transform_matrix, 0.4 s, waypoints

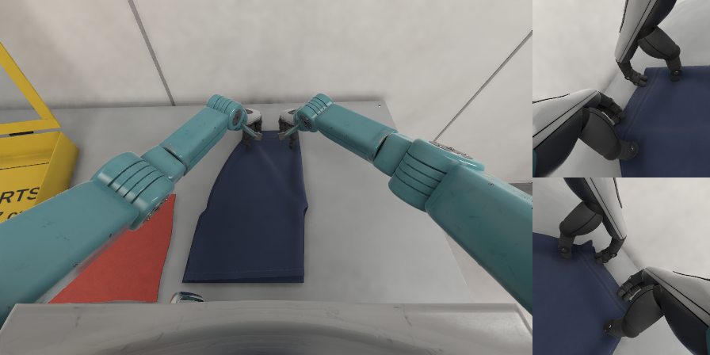R 635 -70 18, 1 0 -100, 95 32 1, 48, tips 15 15 124, 21 78 125, 4 78 125. L 636 45 19, 1 0 -100, -93 36 -1, 48, tips 15 -15 124, 21 -77 126, 4 -78 125. Base. Head 0 58. Camera 117 0 603, 53 0 -85, 0 -100 0
right matrix: -0.316 0.949 0.008 0.635 0.949 0.316 -0.002 -0.070 -0.005 0.007 -1.000 0.018; gripper: 0.048; thumb: 0.015 0.015 0.124; index: 0.021 0.078 0.125; middle: 0.004 0.078 0.125
left matrix: -0.364 -0.931 0.013 0.636 -0.932 0.364 0.000 0.045 -0.004 -0.012 -1.000 0.019; gripper: 0.048; thumb: 0.015 -0.015 0.124; index: 0.021 -0.077 0.126; middle: 0.004 -0.078 0.125
base: 0.000 0.000 0.000
head: -0.001 1.012

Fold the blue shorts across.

right matrix: -0.316 0.949 0.001 0.629 0.949 0.316 -0.006 -0.073 -0.006 -0.001 -1.000 0.013; gripper: 0.001; thumb: 0.018 0.049 0.115; index: 0.020 0.055 0.120; middle: 0.004 0.065 0.123
left matrix: -0.363 -0.932 0.002 0.630 -0.932 0.363 0.004 0.048 -0.004 0.000 -1.000 0.014; gripper: 0.001; thumb: 0.018 -0.049 0.116; index: 0.020 -0.054 0.120; middle: 0.004 -0.065 0.122
